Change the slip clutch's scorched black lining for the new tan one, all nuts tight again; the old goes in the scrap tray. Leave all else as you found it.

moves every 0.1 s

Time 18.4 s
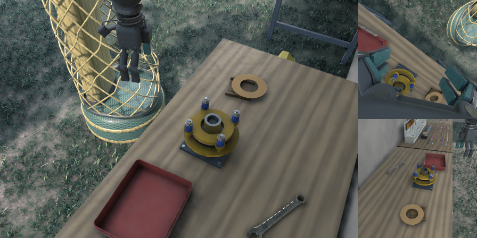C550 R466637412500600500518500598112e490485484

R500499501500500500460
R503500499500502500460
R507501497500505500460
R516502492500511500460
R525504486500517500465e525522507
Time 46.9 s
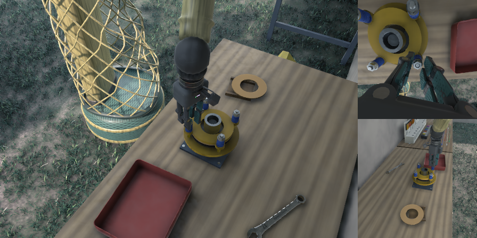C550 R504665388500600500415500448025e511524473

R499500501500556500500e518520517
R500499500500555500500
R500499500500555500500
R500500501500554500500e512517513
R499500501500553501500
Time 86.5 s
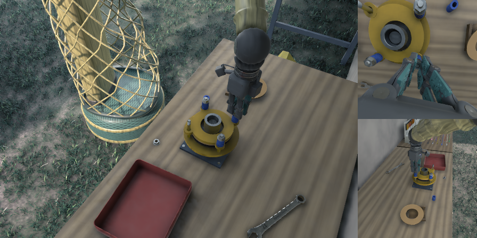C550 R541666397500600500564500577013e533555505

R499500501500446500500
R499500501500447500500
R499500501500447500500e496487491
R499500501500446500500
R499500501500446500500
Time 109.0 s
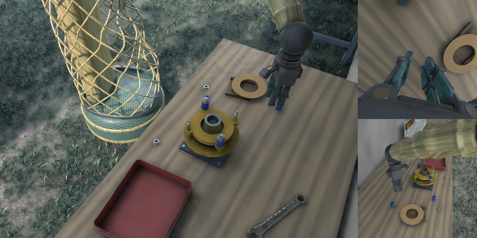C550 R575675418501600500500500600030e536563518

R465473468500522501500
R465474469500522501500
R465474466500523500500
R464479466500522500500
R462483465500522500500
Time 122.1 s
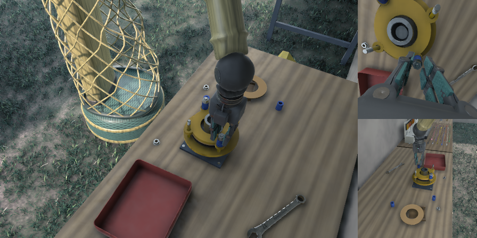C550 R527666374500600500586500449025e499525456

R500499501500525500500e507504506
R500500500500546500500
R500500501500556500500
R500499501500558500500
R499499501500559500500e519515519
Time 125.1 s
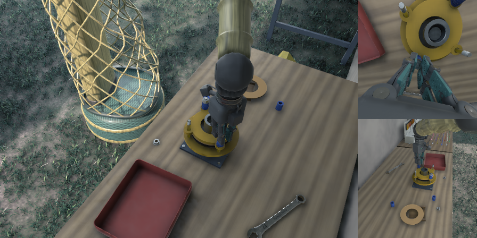C550 R527666374500600500587500549013e527563486

hold
R500500501500492500500e499495500
R500500501500473500500
R500500501500456500500
R500500501500450500500
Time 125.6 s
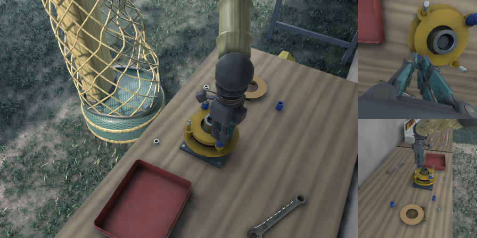C550 R527666374500600500565500576013e526561485

R500500501500449500500
R500500501500448500500
R500500501500447499500e496487494
R500500501500447499500
R500500501500447500500
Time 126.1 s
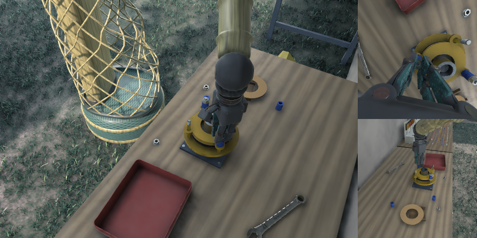C550 R527666374500600500465500594013e525556482

R500500501500446500500
R500500501500446499500e494485491
R500500501500447499500
R500500501500447500500
R500500501501447500500e491483490
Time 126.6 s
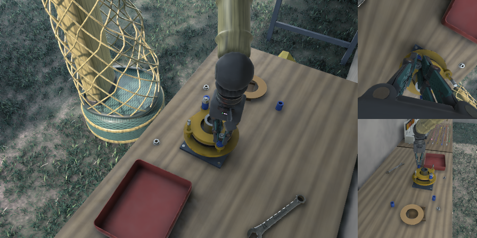C550 R527666374500600499402500521013e522550479

R500500501501447499500
R500500501501446499500
R500500501500446499500
R500500501500445499500
R500500501501444500500e487483485
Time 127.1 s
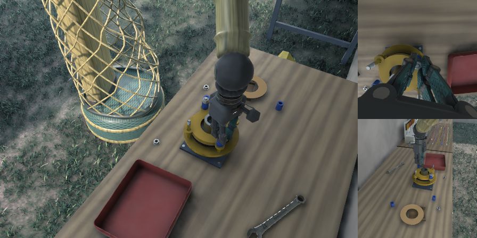C550 R527666374500600499423500437013e517541473

R500500501501444500500
R500500501501444499500
R500499501501443499500e482482482
R500499501501441500500
R500499501501441500500e478482479
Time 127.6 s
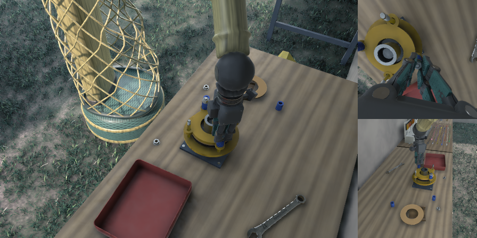C550 R527666374499600500529500404013e509532465

R500499501501442499500
R500499501501441499500
R500499501501454499500
R500499501501478499500
R500499501501494500500
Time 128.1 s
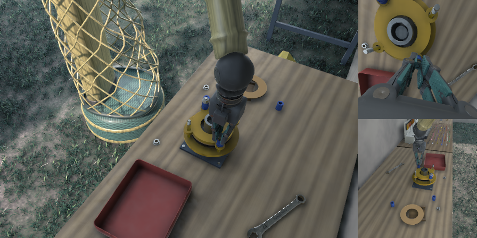C550 R527666374500600500586500449013e500525457

hold
hold
R500499501500501500512
hold
hold
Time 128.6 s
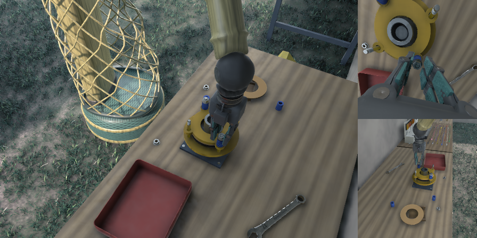C550 R527666374500600500586500449025e500525457

hold
R500500500500513500500
R500500501500536500500
R500499501500552500500e519512517
R500499501500558500500
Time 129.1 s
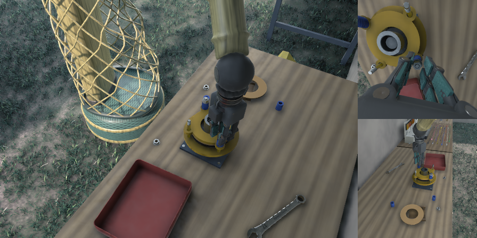C550 R527666374500600501545500411025e505529461

R499499501500559501500e520517518
R499500501500558501500
R500500500499558500500
R500500501499557500500e515516515
R500499501500556500500
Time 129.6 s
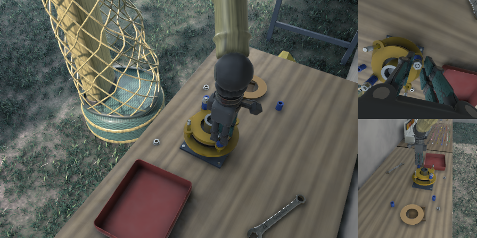C550 R527666374500600500452500412025e515538471

R500499501500556500500
R500500501500555501500
R500500501500554501500e510516511
R500499500500553500500
R499499500500553500500
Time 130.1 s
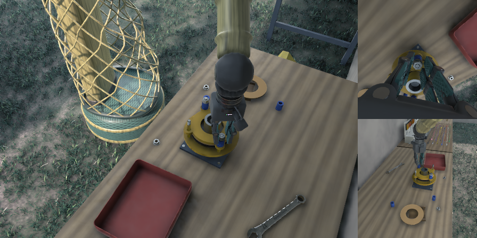C550 R527666374500600500400500505025e521546477

R500499501500553500500
R500500501500553501500e506513508
R500500501500554501500
R499499500500554500500
R499499501500553500500
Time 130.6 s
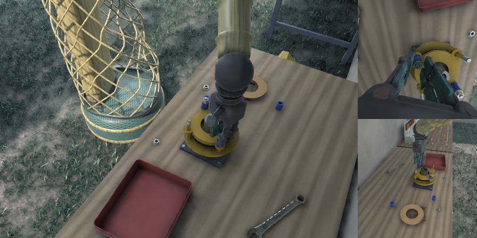C550 R527666374500600500442500581025e524554481

R500499501499553501500
R500500501500553501500
R500499500500553500500e502508503
R499500500500552500500
R500499501500551500500
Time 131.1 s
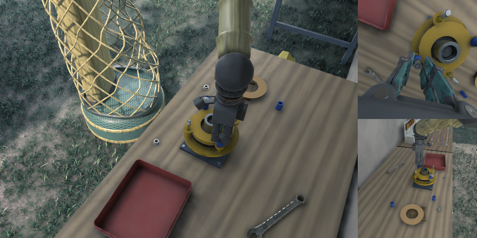C550 R527666374500600500544500590025e526560484

R500499501500551500500
R500499501500551500475
R499500501500536501500
R500500501500515500500
hold
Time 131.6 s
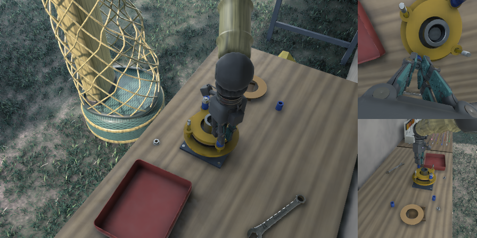C550 R527666374500600500587500548013e527564486

hold
R500500501500485500500
R500500501500464500500e498492496
R500500501500452500500
R500500501500449500500
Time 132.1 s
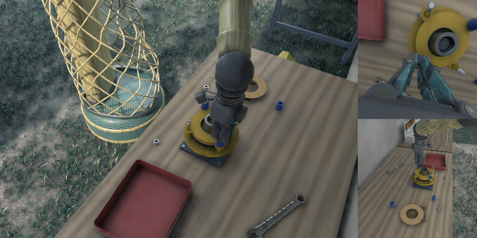C550 R527666374500600500551500586013e526561485

R500500501500448500500
R500499501500448499500
R500499501500447499500
R500499501500447500500e496487494
R500499501500447500500
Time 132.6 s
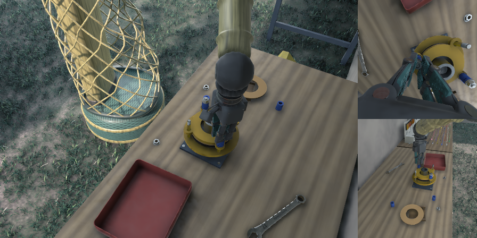C550 R527666374500600499457500591013e525556483

R500499501500446499500
R500499501501446499500
R500499501501447500500
R500499501500447500500e493485490
R500499501500447499500
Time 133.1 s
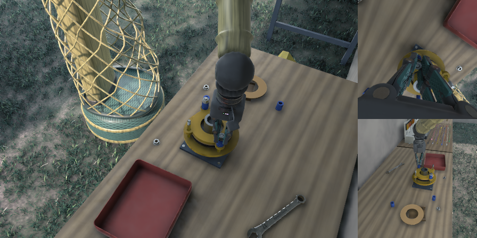C550 R527666374500600500401500514013e522549479

R500499501500446499500
R500499501500446499500
R500499501501446499500e489483487
R500499501501445500500
R500499501501444500500e486481485
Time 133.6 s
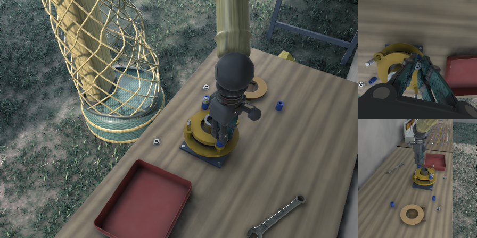C550 R527666374500600500428500430013e517541474

R500499501501444499500
R500499501501443499500
R500499501500442499500
R500499501501442499500e480482480
R500499501501441500500
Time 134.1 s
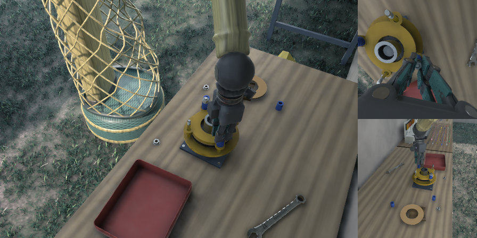C550 R527666374500600500526500403013e509532465

R500499501501441499500
R500499501501444499500e476484478
R500499501500463499500
R500499501500486499500
hold
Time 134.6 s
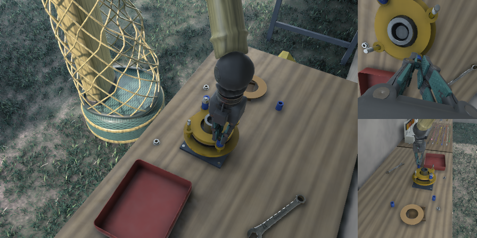C550 R527666374500600500586500449013e501525458

hold
R500499501500500500512
hold
hold
hold
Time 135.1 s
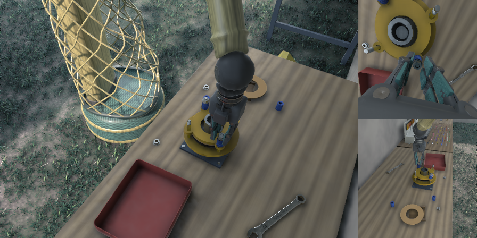C550 R527666374500600500586500449025e501525458

R500500500500512500500
R500499500500534500500
R500499501500551500500
R500499502500558500500e520515518
R500499501500559500500
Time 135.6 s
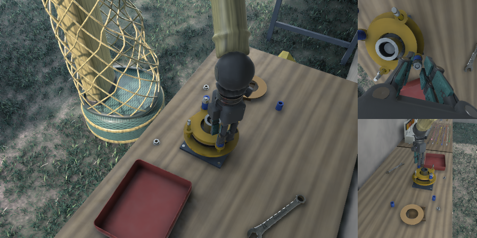C550 R527665374500600500526500404025e508530464

R499500500500559500500
R499500500500558501500e516518516
R500500501500556501500
R500499501500556500500
R500499501500556500500
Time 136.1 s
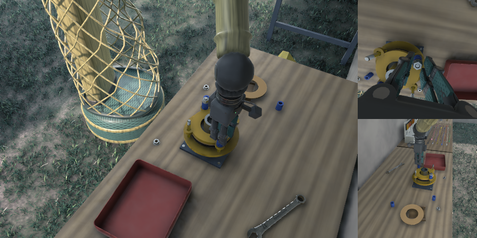C550 R527666374500600501428501430025e517540473

R500499501500555501500e510514512
R500500501499554501500
R499500500499554500500
R499500501500554500500
R500499501500553500500
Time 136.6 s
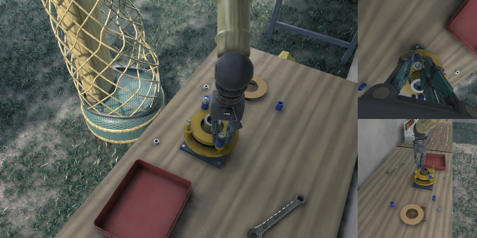C550 R527666374500600500403500523025e522549479

R500499500500553500500
R500499500500553500500e505512507
R500500501500553501500
R500499501500553501500
R500500501500553500500e503509504
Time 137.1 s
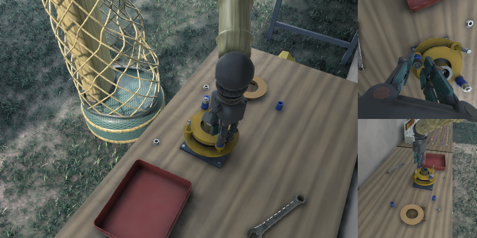C550 R527666374500600500466500594025e525556483

R500499500500553500500
R499499501500553500500
R500500501500552500500
R500500501500551501500
R500499500500551501500
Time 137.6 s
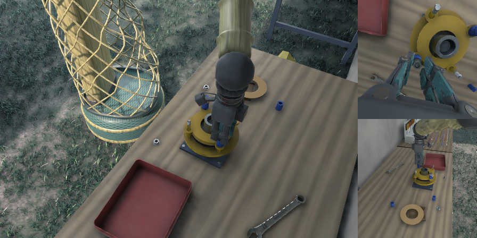C550 R527666374500600500558500581025e527561485

R499499500500551500475
R499500501500538500500
R500499501500518500500
R500500501
hold
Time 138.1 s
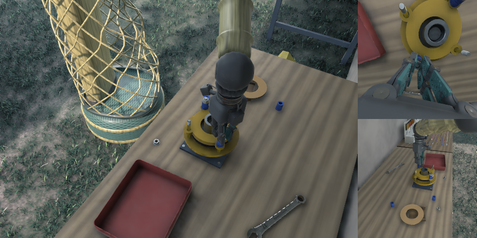C550 R527665374500600500587500548013e527564486

R500500501500486500500
R500500501500466500500e498491497
R500500501500453500500
R500500501500450500500
R500500501500449499500
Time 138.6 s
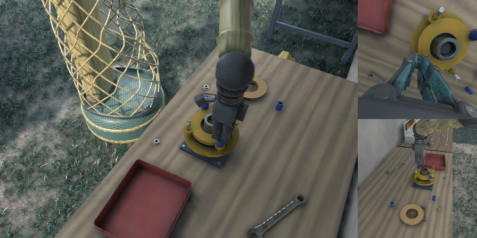C550 R527665374500600500544500590013e526561485

R500500501500448499500
R500500501500447500500
R500500501500447500500
R500500501500446499500
R500500501500446499500e495486492
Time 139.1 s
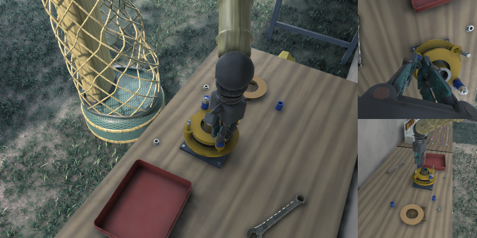C550 R527665374500600500442500581013e525556483

R500500501500447499500
R500500501500447499500
R500500501500446499500e493485490
R500500501501447500500
R500500501501447500500
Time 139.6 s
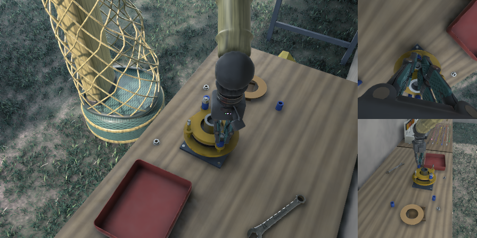C550 R527665374500600500400500506013e522548479

R500500501501446499500e490483488
R500500501500445499500
R500500501501445499500
R500500501501445499500e487482485
R500500501500444499500
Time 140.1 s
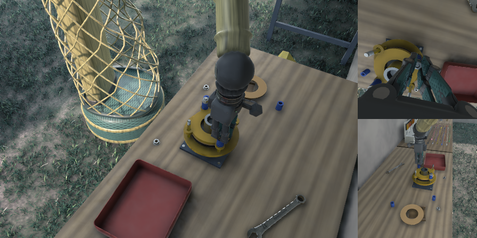C550 R527665374500600500451500413013e517540473

R500500501501444500500
R500500501501444500500e483482483
R500500501501443499500
R500499501501442499500
R500499500500442499500
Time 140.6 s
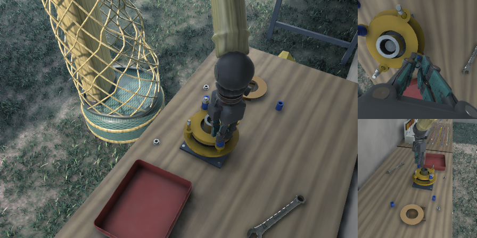C550 R527665374500600500552500415013e508531464

R500499501500443500500e478484480
R500498501500459500500
R500497500500482500500e496497497
R500496501500496500500
hold
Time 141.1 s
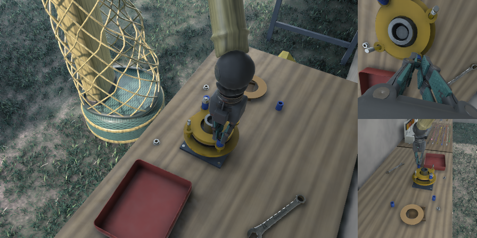C550 R527665374500600500586500449013e502526460

R500498501
hold
hold
R500496501
R500490501
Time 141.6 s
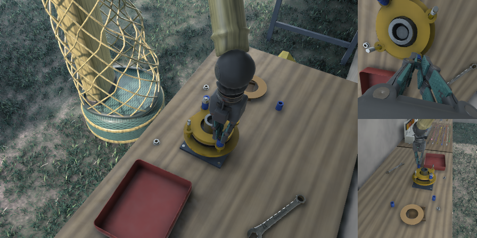C550 R527664374500600500586500449013e502526460

R498482504500504500500
R496478509500508500500
R492482520500512500500
R489490530500515500500
R485497539500517501500
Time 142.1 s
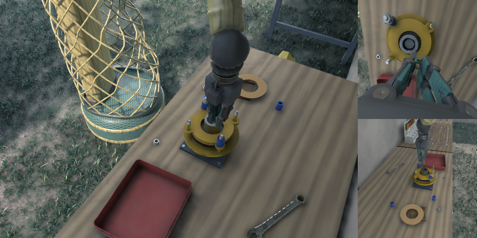C550 R523656383500600500574499433013e503516467

R482500545500519501500
R481501549501521501500
R480501549501521500500
R480502548501521500500
R481504548501521501500
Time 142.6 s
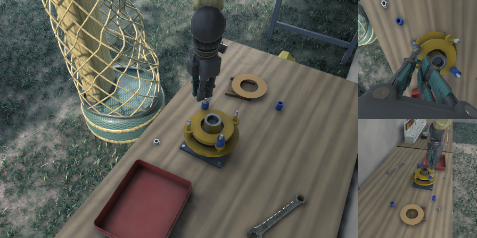C550 R513657409501600500543500410013e506506482

R483511545500520501500
R484520542500520501500
R486531534501520500500
R489540525501520500500
R492546520500520500500e506525482
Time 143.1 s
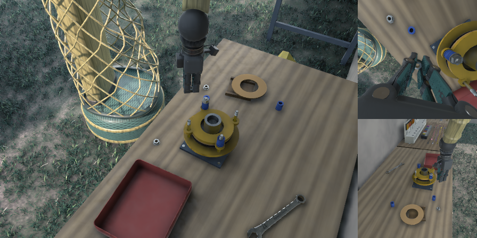C550 R506673427500600500507500400013e511509487

R493547519500521500500
R494545517500520500500
R495543513500519499500
R497535508500515499500
R498526503500510500500
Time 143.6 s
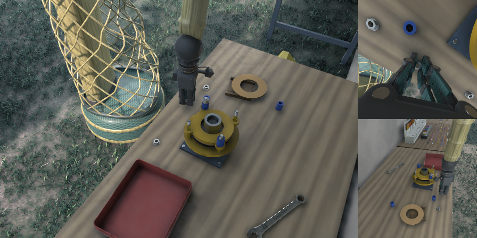C550 R503695434500600500474500403013e513524476

R500516501500506500500
R500510501
R500504501
hold
hold
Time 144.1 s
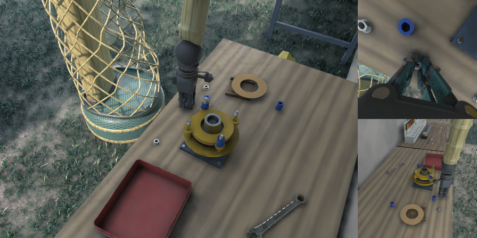C550 R503699434500600500470500405013e513528474

R500500500
hold
hold
hold
R500500500500500500519
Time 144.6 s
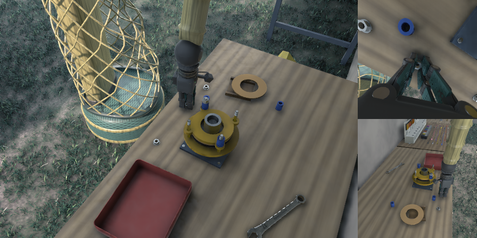C550 R503699434500600500470500405013e513528474

hold
hold
hold
hold
hold
R500494501500501500500
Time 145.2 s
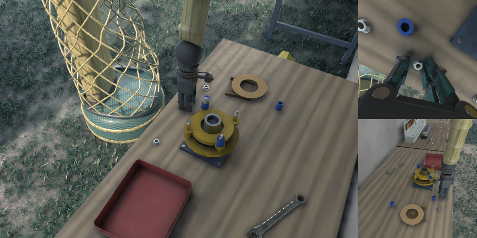C550 R504699434500600500470500405032e513528474

R500487500500504500500
R501476498500513500500
R502467496500523500504
R504461492500528500500
R505459488500530501500
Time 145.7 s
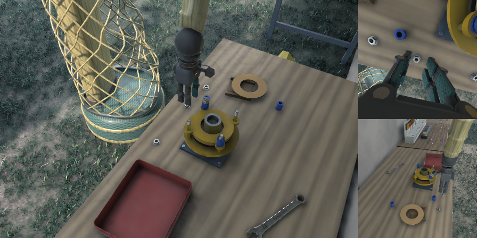C550 R504685432501600500444501417036e516521485

R506459485500531501500
R506461484500531501500
R507462481500531500500e505493524
R509464478500531500500e505496519
R511472472500532501500e506506510
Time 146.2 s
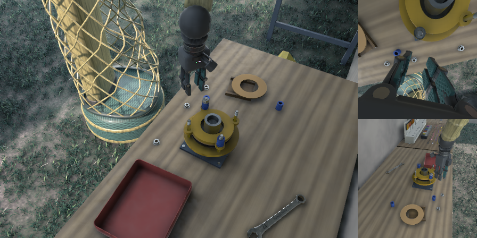C550 R508664422501600500408501462036e520516500

R514482466500531501500e508515502
R515492461500531501500
R516497459499531500500
R516500460499531500500
R516500460499531500500
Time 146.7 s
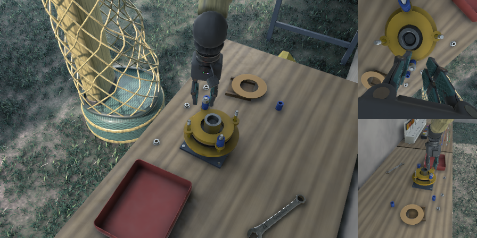C550 R515659404500600500401500513036e524528497

R516500460499531500500
R516501459499531499500
R515501459499531499500
R515502461500531500500
R512508469500527500500
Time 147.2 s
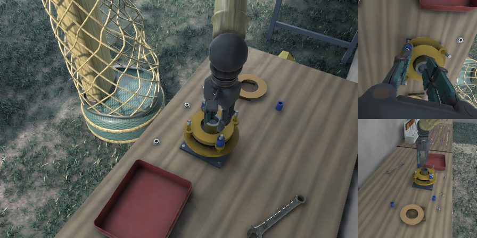C550 R524659380499600501428499570036e525545486

R509515479499522499500e496521482
R504516488499517499500
R501513496499511499500
R500507500499505500500
R500502501499502500500
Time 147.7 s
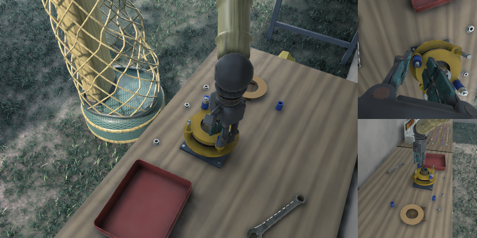C550 R527666374500600500450500586036e524553481

R500499501
hold
hold
R500502501
R500505501
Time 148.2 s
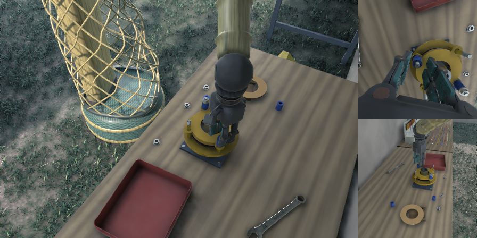C550 R527667374500600500450500587036e524553481

R500509501
R500510501
R500509501
R500505501
R500502501
